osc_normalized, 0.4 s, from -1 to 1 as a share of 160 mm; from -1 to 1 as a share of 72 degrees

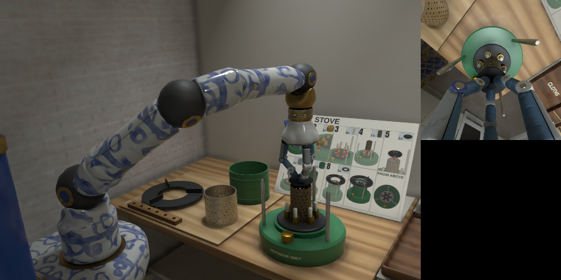R 396 -429 200, -1 1 -100, 10 -99 -1, 10, tips 0 -11 146, 12 7 146, -13 7 146. Base. Camera -467 -661 559, 84 48 -27, 48 -88 -7

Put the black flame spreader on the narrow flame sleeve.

[-0.003, 0.000, -0.053, 0.000, 0.000, 0.000, 1.00, 0.000, -0.047, 0.024, 0.061, 0.027, 0.041, -0.060, 0.028, 0.036, 0.000, 0.000, 0.000]
